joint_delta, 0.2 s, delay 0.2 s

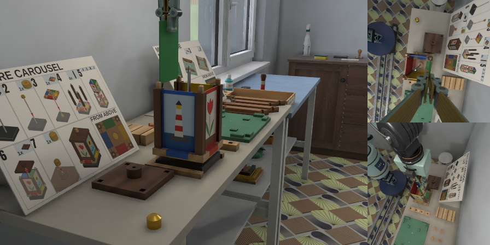R joints 16 31 94 0 55 -106, 781 -216 360, 0 0 -100, 100 0 0, 2. Torso joints 144. Camera 329 661 384, 41 -87 -27, -91 -43 0

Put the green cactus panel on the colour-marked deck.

R500504507500489500498
